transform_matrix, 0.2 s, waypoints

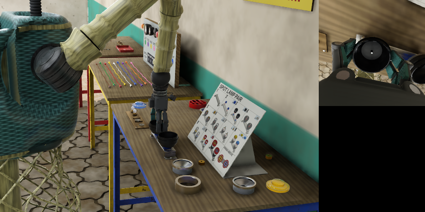R 558 -69 74, 0 1 -100, -22 -97 -1, 88. Base. Camera -313 -1633 751, 46 83 -31, 88 -48 3
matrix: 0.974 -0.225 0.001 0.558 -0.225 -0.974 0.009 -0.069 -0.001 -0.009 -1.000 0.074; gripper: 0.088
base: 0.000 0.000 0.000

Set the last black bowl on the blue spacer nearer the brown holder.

matrix: 0.974 -0.225 0.001 0.558 -0.225 -0.974 0.009 -0.068 -0.001 -0.009 -1.000 0.074; gripper: 0.100
